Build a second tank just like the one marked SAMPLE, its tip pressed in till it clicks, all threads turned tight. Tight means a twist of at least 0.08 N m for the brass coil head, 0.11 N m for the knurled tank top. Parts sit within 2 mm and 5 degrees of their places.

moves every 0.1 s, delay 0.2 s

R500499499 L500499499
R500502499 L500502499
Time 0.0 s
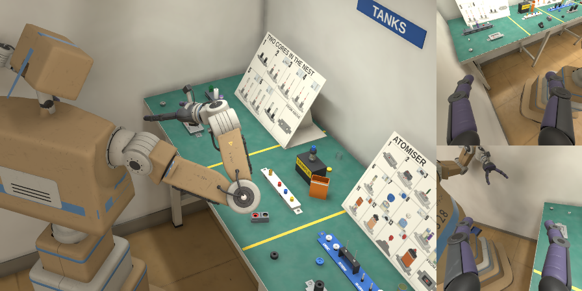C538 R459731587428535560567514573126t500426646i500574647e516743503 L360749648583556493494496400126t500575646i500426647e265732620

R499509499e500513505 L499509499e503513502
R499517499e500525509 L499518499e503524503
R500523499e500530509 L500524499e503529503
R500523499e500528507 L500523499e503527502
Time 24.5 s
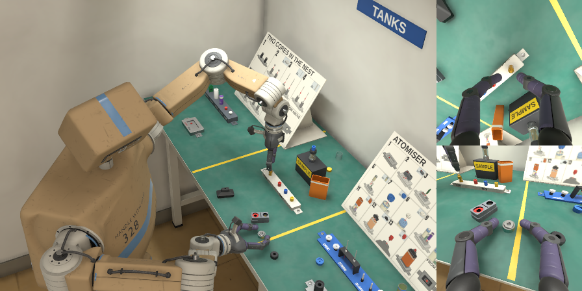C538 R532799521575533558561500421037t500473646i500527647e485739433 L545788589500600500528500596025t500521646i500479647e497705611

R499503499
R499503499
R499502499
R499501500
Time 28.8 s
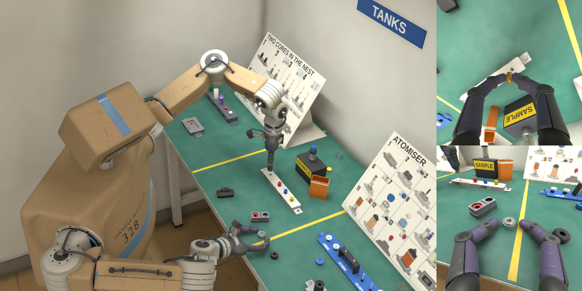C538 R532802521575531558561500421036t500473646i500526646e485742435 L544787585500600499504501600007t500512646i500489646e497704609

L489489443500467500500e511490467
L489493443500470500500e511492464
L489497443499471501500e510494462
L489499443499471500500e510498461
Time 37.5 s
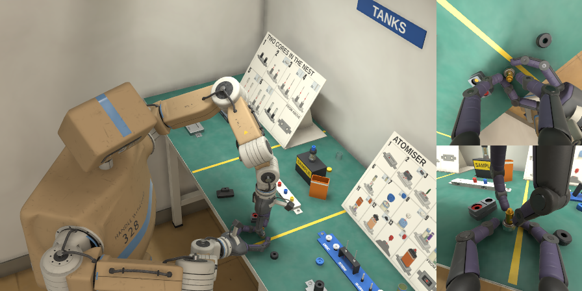C538 R532802521575531558561500421035t500474646i500525647e484742435 L533795522499600500473500404023t500520646i500481647e508704567

L499499501501440500500e501503498
L498499500501439500500e500501497
L498498500500440500500e500501498
L498498500500439500500e500500499
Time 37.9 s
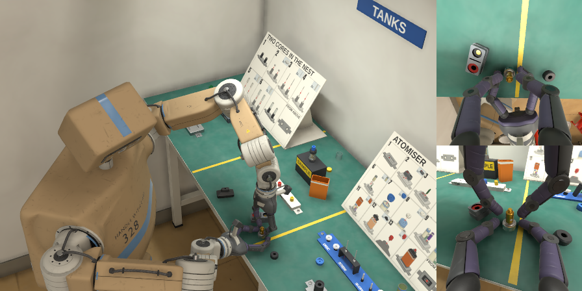C538 R532802521575531558561500421034t500474646i500525647e485742435 L534795523499600500566500425023t500520646i500481647e509707568

L498499500500439500500
L498499500500439500500e501502498
L498499500500439500500e500501498
L498498500500439500500e499498498
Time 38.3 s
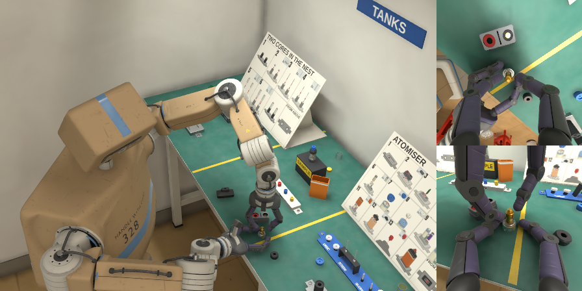C538 R532802521575531558561500421034t500474646i500525647e484742435 L533795523500600500600501503023t500520646i500481647e509708569

L497499500500440500500
L498499499500440500500e500500498
L498499499500438500500e500500496
L499498499500439500500e500500497
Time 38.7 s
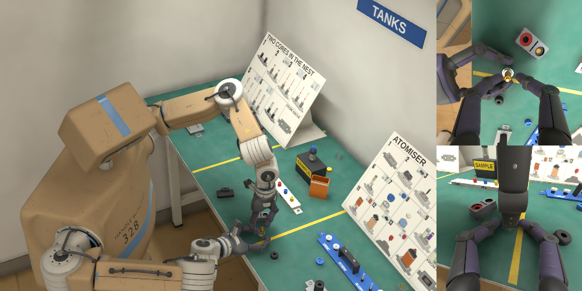C538 R532802521575531558561500421034t500474646i500525647e484742435 L533795523500600500560500580023t500520646i500481647e509707569

L499499499500439500500e500501497
L499499500500440500500
L498498499500439500500e500501498
L498499500500439500500
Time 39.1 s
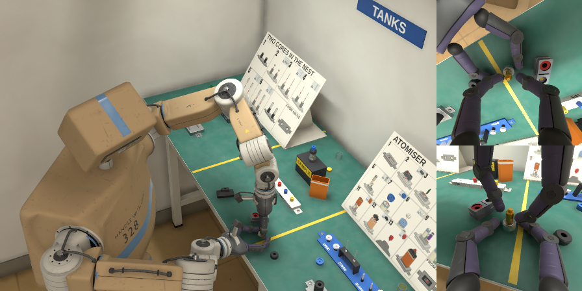C538 R532802522575531558561500421034t500474646i500525647e484742435 L533795522500600500477500597023t500520646i500481647e509708568

L499498499500440500500e501503498
L499499499500444500500e500501497
L499498499500463499500
L499498499500485499500
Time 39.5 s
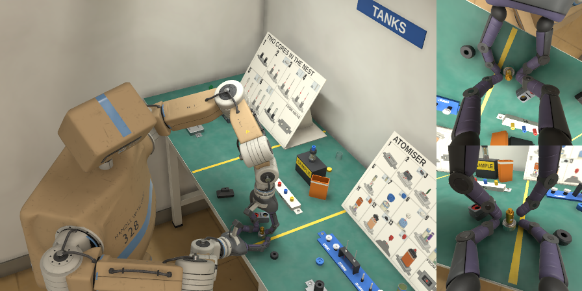C538 R532802521575531558561500421034t500474646i500525647e485742435 L533795522500600500410500545023t500520646i500481647e509708568

L499499500
hold
hold
hold
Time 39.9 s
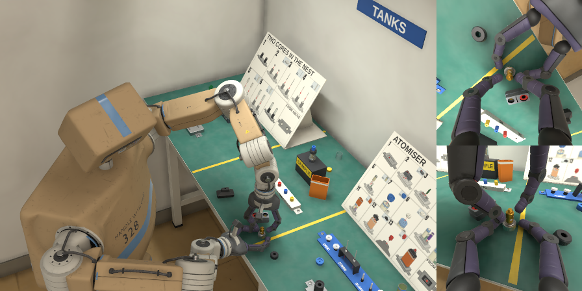C538 R532802521575531558561500421034t500474646i500525647e485742435 L533795522500600500403500523023t500520646i500481647e509708568

R499499499 L498498499t500496501i500505500
R498499498t500506500i500494500 L498498498
Lt500495500i500506500
R499498499t500506500i500494500 Lt500494500i500506500
Rt500506500i500494500 Lt500494500i500506500
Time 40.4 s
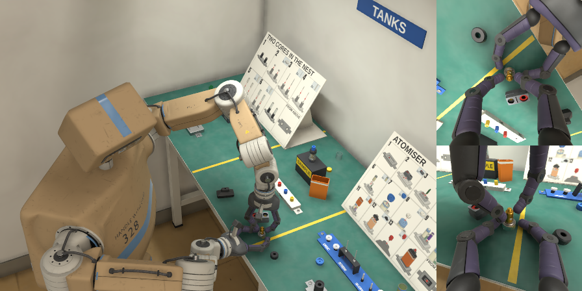C538 R532802521575531558561500421029t500477647i500523647e485742435 L533795522500600500403500523015t500516646i500484647e509708568

Rt500506500i500494500 Lt500499500i500502500
Rt500503499i500497499 Lt500495497i500510496
Rt500505498i500493497 Lt500489494i500518491
Lt500485493i500523488
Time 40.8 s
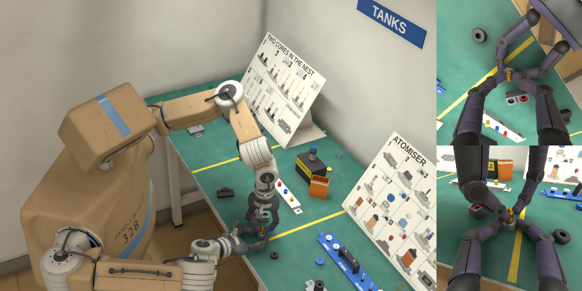C538 R532802521575531558561500421021t500481647i500519648e485742435 L533794522500600500403500523010t500513647i500487648e509708567

Rt500505498
Lt500485493i500522489
L499499500
L499501500
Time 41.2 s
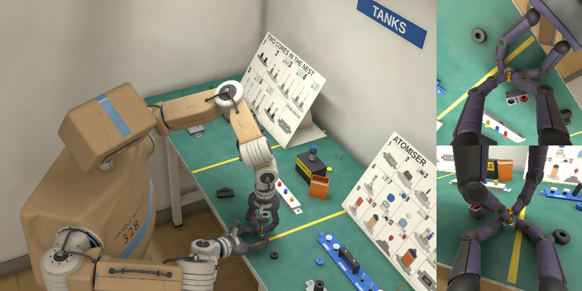C538 R532802521575531558561500421020t500481647i500518647e485742435 L533795522500600500403500523007t500512646i500489646e509708568

L498502500500504500500
L498502500500524500500
L499503500500547500500e497494496
L499503500500559500500
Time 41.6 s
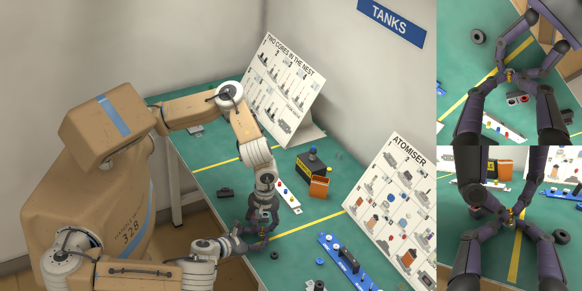C538 R532802521575531558561500421020t500481647i500518647e485742435 L533795521500600500407500536007t500512645i500489646e509708568

L499503500500562500500
L499503500501561500500
L499502500501563500500e495491492
L499502500500562500500
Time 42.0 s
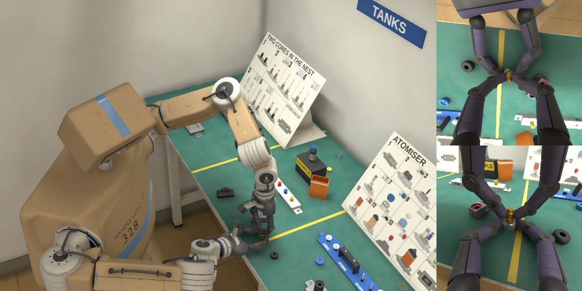C538 R532802521575531558561500421020t500482646i500518647e485742435 L533795522500600500466500594006t500512645i500489646e507704566

L499503500500561500500e498497495
L499503500500561500500e501503498
L499502499500561500500e502504498
L499503499500561500500e502504498
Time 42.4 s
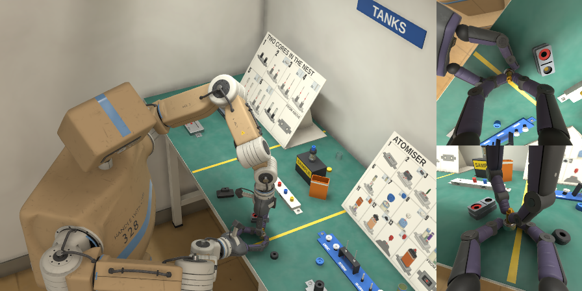C538 R532802521575531558561500421020t500482646i500518647e485742435 L533795522500600500552500586006t500512645i500489646e506701565

L498503499500562500500e502504497
L498503499500562500500
L498503499500562500500e502504497
L498502499501562500500e502505498
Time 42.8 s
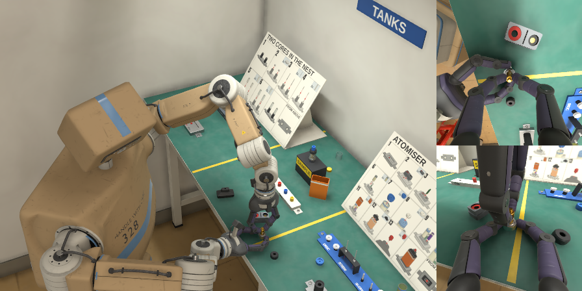C538 R532802521575531558561500421020t500482646i500519647e484742435 L533795522500600499597500526006t500512645i500489646e506701565

L498503499500561500500
L497503499500562500500e502504498
L497503500500563500500e503506499
L497503500501562500500
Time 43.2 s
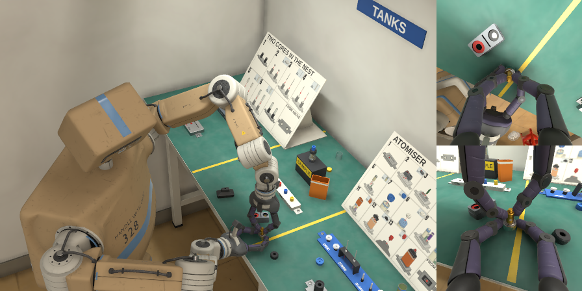C538 R532802521575531558561500421020t500482646i500519647e485742435 L533795522500600500575500433006t500512645i500489646e506701565

L497503500501561500500e501503497
L497503500500561500500e504507499
L498503501500562501500
L498503501500563500500e501503497
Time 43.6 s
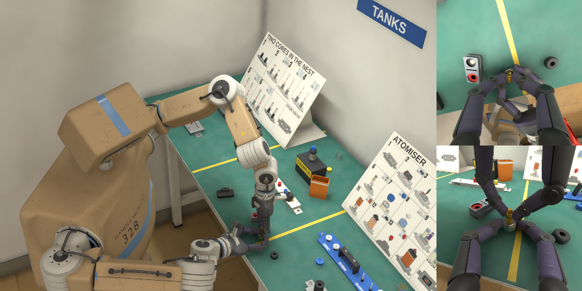C538 R532802521575531558561500421020t500482646i500518647e485742435 L533795522500600500497500400006t500512645i500489646e506701565

L498503501501561500500
L498503501501562500500
Rt500503499i500495499 L498503501501557500500t500489495i500516493
Rt500501500i500498500 L498501501500537500500t500496499i500506498
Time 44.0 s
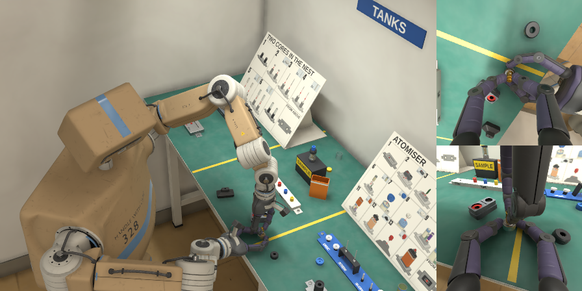C538 R532802521575531558561500421020t500482646i500518647e485742435 L533795521500600500420500440006t500512645i500489646e504699563

Rt500499500i500501500 L498500502t500501500i500499500
Rt500497500i500503500 L499499502t500503500i500497500
R499499500t500495500i500506500 L499498501500496500500t500505500i500496500
Rt500494500i500506500 L498497500500476500500t500506500i500493500
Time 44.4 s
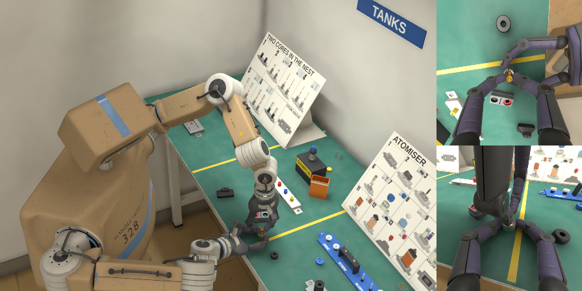C538 R532802521575531558561500421022t500480647i500519647e485742435 L533795522500600500405500469010t500514646i500487646e503698563

L498498500500454500500t500505500i500495500
L499499500500442500500t500502500
L499499500500439500500
Rt500500499 L498498500500439500500
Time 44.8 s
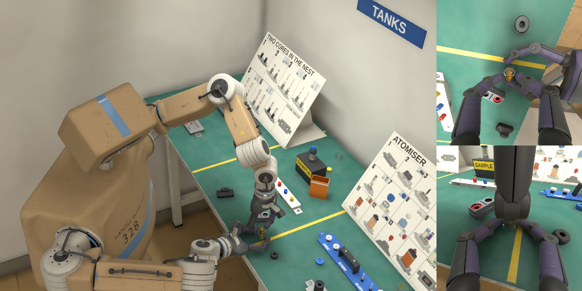C538 R532802521575531558561500421034t500474647i500525647e485742435 L533795522500600500436500423022t500520646i500481646e505700565

L498498500500440500500
L498499500500439500500
L498500500500440500500
L498499499500438500500
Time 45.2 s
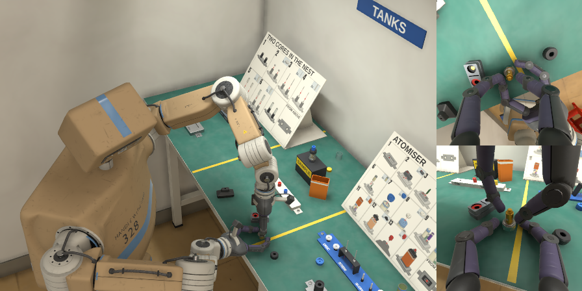C538 R532802521575531558561500421035t500474646i500525647e485742435 L533795522500600500518500402022t500520646i500481646e508705567

L499499499500438500500e502505498
L499499500500439500500e500500496
L498498500500440500500e500500497
L498499500500439500500e500500497
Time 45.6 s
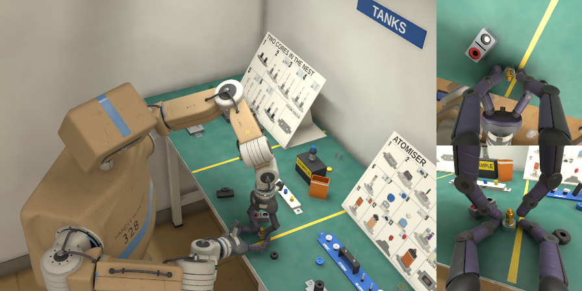C538 R532802521575531558561500421035t500474646i500525647e485742435 L533795522500600500582500443022t500520646i500481646e509708568

L499499499500439500500
L499498499500439500500e500501497
L499499500500440500500e500501497
L499498500500440500500e500500497
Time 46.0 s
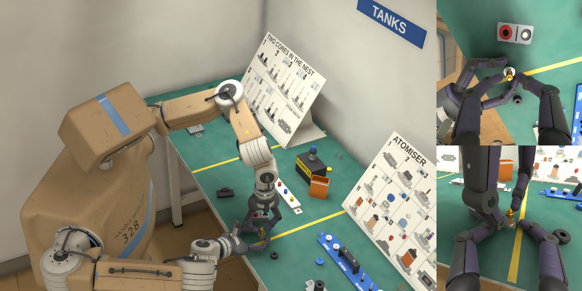C538 R532802521575531558561500421035t500474646i500525647e485742435 L533795522500600500592500538022t500520646i500481646e509707568

L499499500500439500500e501502498
L499499500500438500500e501503498
L498499500500439500500e500501498
L499498500500439500500e500501498
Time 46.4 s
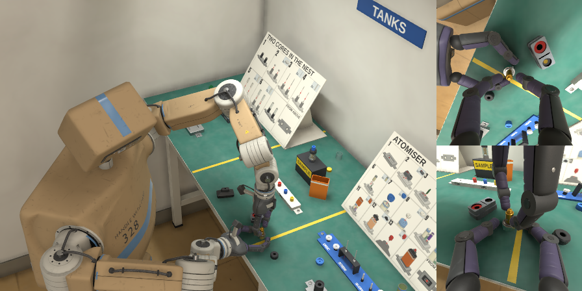C538 R532802521575531558561500421035t500474646i500525647e484742435 L533795522500600500529500596022t500520646i500481646e509708568

L499498499500439500500e500500498
L499499500500438500500e501503498
L499499500500438500500e500500499
L499499500500440499500
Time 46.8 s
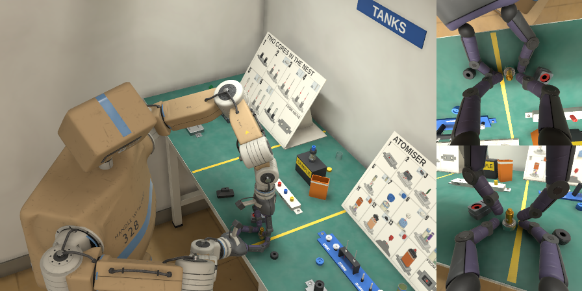C538 R532802521575531558561500421035t500474646i500525647e484742435 L533795522500600500444500583022t500520646i500481646e509707567

L499498500500443499500
L499499500499464500500
L498499500499486500500
hold
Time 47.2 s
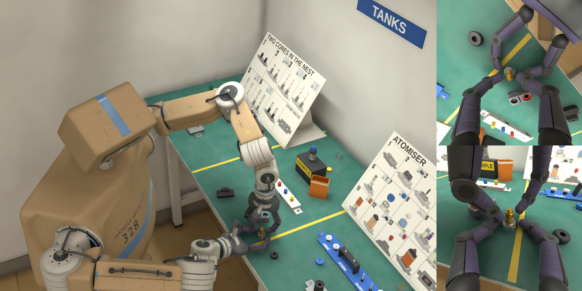C538 R532802521575531558561500421035t500474646i500525647e484742435 L533795522500600500403500523022t500520646i500481646e510710568

hold
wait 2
R498499499 L499499499t500496500i500504500
R498499498t500504501i500495500 L499498498
R498498498 Lt500496500i500504500
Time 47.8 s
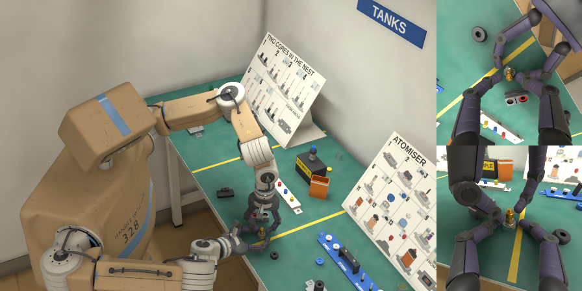C538 R532802521575531558561500421035t500474646i500525647e484742435 L533795522500600500402500521022t500520646i500481646e510710569

Rt500505500i500494500 Lt500496500i500504500
Rt500506500i500494500 L498499500t500496500i500504500
R499499499t500506500i500494500 Lt500496500i500504500
Rt500503500i500494500 Lt500501500i500501500
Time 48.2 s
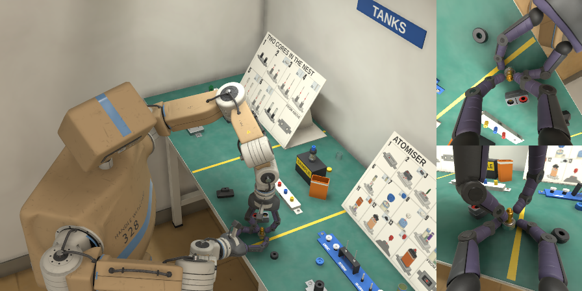C538 R532802521575531558561500421026t500478646i500520647e484742435 L533795521500600500402500521013t500515646i500485646e510710568

Rt500503498i500495498 Lt500495498i500508497
Rt500505498i500494497 Lt500489495i500517492
Rt500507498i500492497 Lt500485493i500521489
Li500520490
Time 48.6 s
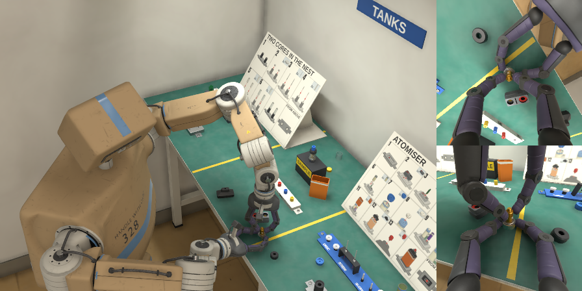C538 R532802520575531558561500421021t500480647i500517647e484742435 L533795521500600500402500521009t500513646i500488646e510710568

L499499499
L499500499i500520491
L498502500501504500500
L498502500501525500500e498496496
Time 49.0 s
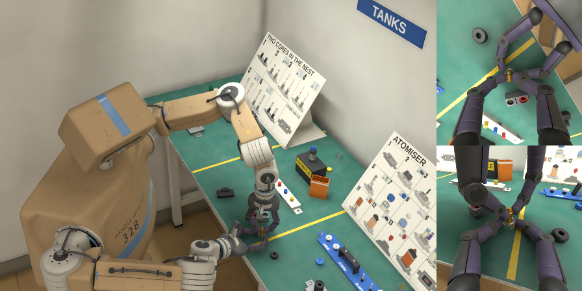C538 R532802520575531558561500421020t500481647i500518647e484742435 L533795521500600500402500521007t500512645i500488646e510710568

L499503500500547500500
L499503500500559500500
L499502500500560500500e496492495
L499502500500561500500
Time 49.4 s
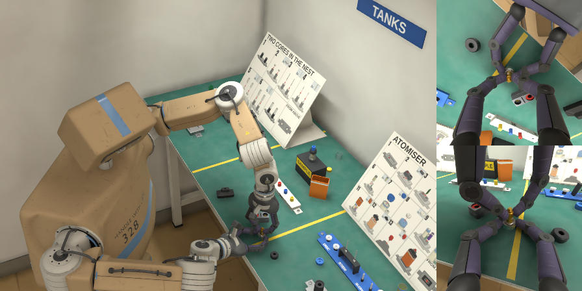C538 R532802520575531558561500421020t500481647i500518647e484742435 L533795521500600500421500561006t500512645i500489645e509707567

L499503500500562500500
L499503500500562500500e495491493
L499502500501560500500
L499502500501562500500e498497495
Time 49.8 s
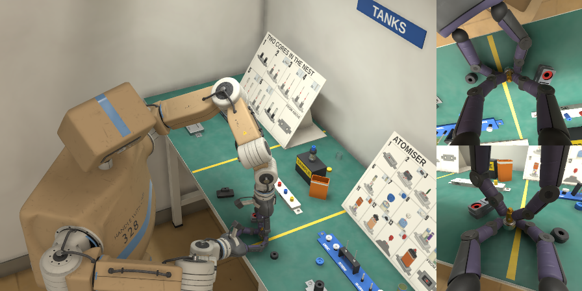C538 R532802520575531558561500421020t500482647i500518647e485742435 L533796521500600499497501600006t500512645i500489645e507703566

L499503499500563500500e501503498
L498503499500562500500e501503499
L498502499500562500500e502504498
L498502499500562500500
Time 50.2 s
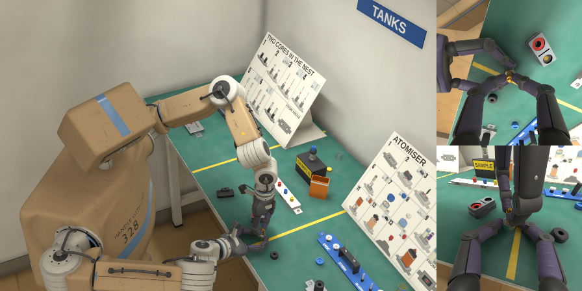C538 R532802520575531558561500421020t500482647i500518647e485742434 L533796521500600500575500566007t500512645i500489645e506701565

L498503499500563500500e501503497
L498503499500563500500e502505498
L498503499500561500500
L498503500500562500500e501502497
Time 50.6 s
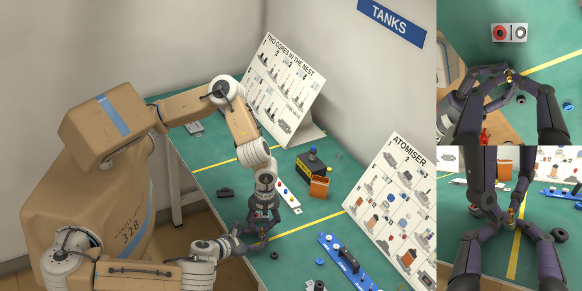C538 R532802520575531558561500421020t500482647i500518647e485742434 L533796521500600500599500484007t500512645i500489645e506701565

L497503499501561500500e503506498
L497503499501561500500e504508498
L497503500500562500500
L498503500500561501500e501503498
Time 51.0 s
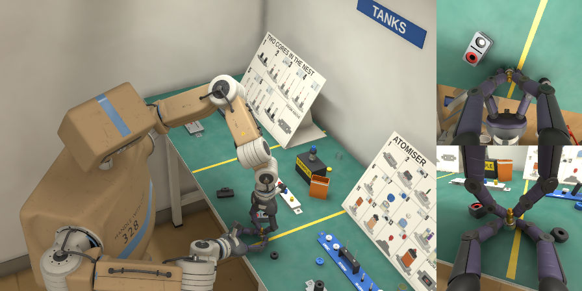C538 R532802520575531558561500421020t500482647i500518647e485742435 L533796521500600500550500413007t500512645i500489645e506701564

L497503500501563500500e502504497
L497503500501561500500e502504498
L498503501500562500500e502504499
L498503501500562501500
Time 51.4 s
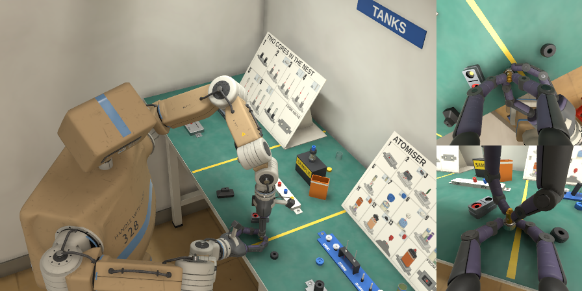C538 R532802520575531558561500421020t500482647i500518647e485742435 L533796521501600500465500406007t500512645i500489645e506701564

Rt500504499i500493498 L498502501501557500500t500490496i500515494
Rt500501500i500498500 L498501501501537500500t500496499i500505498
Rt500499500i500501500 L498500501500515500500t500501500i500499500
Rt500497500i500503500 L499499502t500503500i500497500
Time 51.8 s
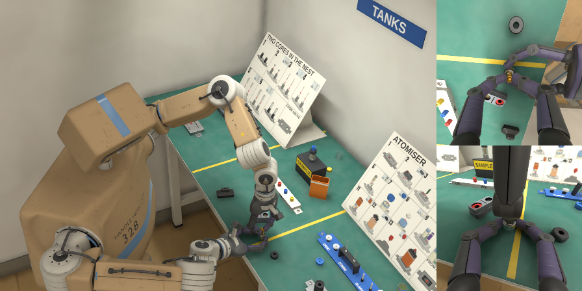C538 R532802520575531558561500421020t500481647i500518647e485742435 L533796521501600500407501462007t500512645i500489645e504699563

Rt500495500i500505500 L499498502500497500500t500504500i500497500
Rt500493499i500507499 L499497501500479500500t500503500
Ri500505499 L499498500500459500500i500498500
Rt500498499 L498499500500448500500t500502500i500498500
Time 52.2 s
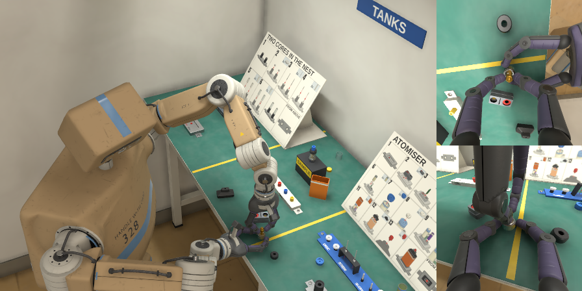C538 R532802520575531558561500421028t500477647i500522647e485742435 L533795521500600500407500463014t500516645i500485646e504699564

Ri500501500 L498499500500446500500t500502501i500497501
Rt500501500 L499498500500447500500t500502501
L498499500500447500500t500502501i500498501
L498499500500446500500
